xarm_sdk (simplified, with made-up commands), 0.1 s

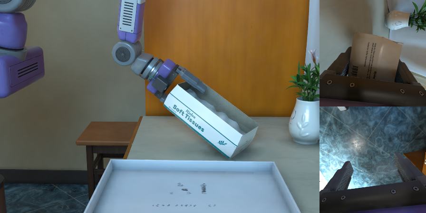R 427 45 341, 0 0 -100, 0 100 0, 94. L -18 637 122, 9 80 -59, 32 54 78, 81. Camera 1126 620 385, -97 -6 -24, -6 100 -1
right.set_servo_cartesian([426.9, 44.9, 340.6, 179.9, 0.0, 180.0])
right.set_gripper_position(850)
left.set_servo_cartesian([-18.3, 637.0, 121.6, 127.1, -12.3, 164.6])
left.set_gripper_position(736)

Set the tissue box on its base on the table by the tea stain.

right.set_servo_cartesian([427.1, 45.5, 340.6, 180.0, 0.0, 180.0])
left.set_servo_cartesian([-29.3, 617.8, 89.8, 128.1, -12.6, 164.4])
left.set_gripper_position(850)
